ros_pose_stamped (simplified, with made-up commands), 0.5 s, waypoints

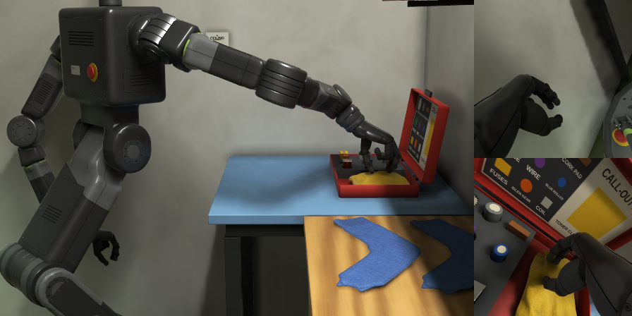R 506 -495 848, 8 -7 -99, 72 -68 11, 30, tips 15 24 125, 24 69 125, 6 69 125, -10 40 66, -21 39 60. L 71 254 488, 28 5 -96, -95 -16 -28, 16, tips 15 -31 124, 23 -62 125, 7 -63 125, -10 -40 66, -21 -39 59. Base. Camera -880 -1613 1274, 61 76 -22, 78 -63 -2
right_pose: {position: {x: 0.5059, y: -0.4946, z: 0.8479}, orientation: {x: 0.916, y: 0.397, z: 0.020, w: 0.049}}
right_gripper: {position: 0.0298}
right_thumb: {thumb_x: 0.0150, thumb_y: 0.0244, thumb_z: 0.1248}
right_index: {index_x: 0.0241, index_y: 0.0693, index_z: 0.1253}
right_middle: {middle_x: 0.0062, middle_y: 0.0692, middle_z: 0.1254}
right_ring: {ring_x: -0.0101, ring_y: 0.0404, ring_z: 0.0664}
right_little: {little_x: -0.0215, little_y: 0.0393, little_z: 0.0600}
left_pose: {position: {x: 0.0712, y: 0.2535, z: 0.4877}, orientation: {x: -0.757, y: 0.637, z: -0.091, w: 0.109}}
left_gripper: {position: 0.0163}
left_thumb: {thumb_x: 0.0149, thumb_y: -0.0313, thumb_z: 0.1241}
left_index: {index_x: 0.0234, index_y: -0.0623, index_z: 0.1254}
left_middle: {middle_x: 0.0065, middle_y: -0.0628, middle_z: 0.1254}
left_ring: {ring_x: -0.0097, ring_y: -0.0401, ring_z: 0.0657}
left_little: {little_x: -0.0211, little_y: -0.0390, little_z: 0.0595}
base: {forward: 0.0000, left: 0.0000, turn_left: 0.000}

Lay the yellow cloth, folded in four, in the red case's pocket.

right_pose: {position: {x: 0.5067, y: -0.4949, z: 0.8654}, orientation: {x: 0.914, y: 0.395, z: 0.035, w: 0.084}}
right_thumb: {thumb_x: 0.0151, thumb_y: 0.0244, thumb_z: 0.1248}
right_index: {index_x: 0.0242, index_y: 0.0686, index_z: 0.1253}
right_little: {little_x: -0.0215, little_y: 0.0393, little_z: 0.0598}
left_pose: {position: {x: 0.0711, y: 0.2538, z: 0.4876}, orientation: {x: -0.757, y: 0.637, z: -0.091, w: 0.109}}
left_gripper: {position: 0.0167}
left_thumb: {thumb_x: 0.0154, thumb_y: -0.0312, thumb_z: 0.1249}
left_index: {index_x: 0.0234, index_y: -0.0624, index_z: 0.1246}
left_middle: {middle_x: 0.0065, middle_y: -0.0634, middle_z: 0.1258}
left_ring: {ring_x: -0.0098, ring_y: -0.0401, ring_z: 0.0655}
left_little: {little_x: -0.0216, little_y: -0.0389, little_z: 0.0595}
